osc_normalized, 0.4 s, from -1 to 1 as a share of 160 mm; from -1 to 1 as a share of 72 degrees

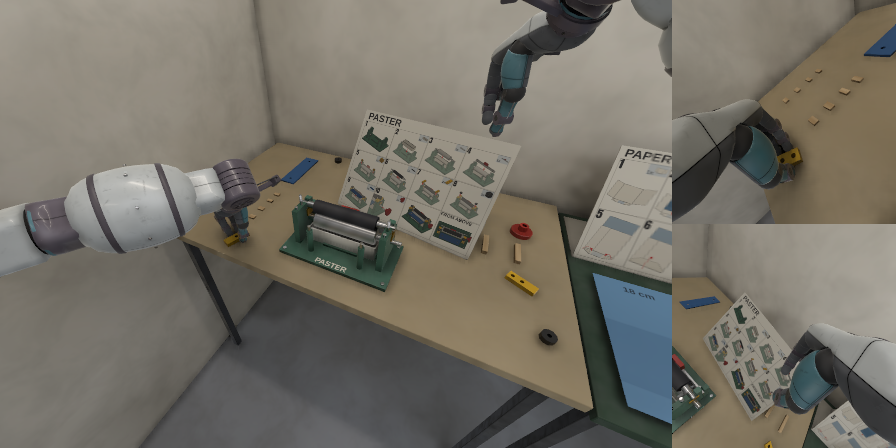R 775 -201 1166, -1 0 -100, 100 -1 -1, 15, tips 21 33 153, 23 83 155, 9 54 93. L 766 369 821, 1 0 -100, -55 -84 -1, 22, tips 22 -34 153, 34 -75 155, 9 -78 154. Base. Head 8 41. Camera 232 12 1356, 75 11 -66, 14 -99 0

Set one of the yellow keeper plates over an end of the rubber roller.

[0.000, 0.000, 0.000, 0.000, 0.000, 0.000, 0.74, 0.000, 0.000, 0.000, 0.000, 0.000, 0.000, 0.000, 0.000, 0.000, 0.002, -0.001, 0.294, 0.000, 0.000, 0.000, 0.94, 0.012, -0.134, -0.048, -0.009, 0.064, -0.026, -0.006, 0.064, -0.030, 0.000, 0.000, 0.000, 0.000, 0.000]
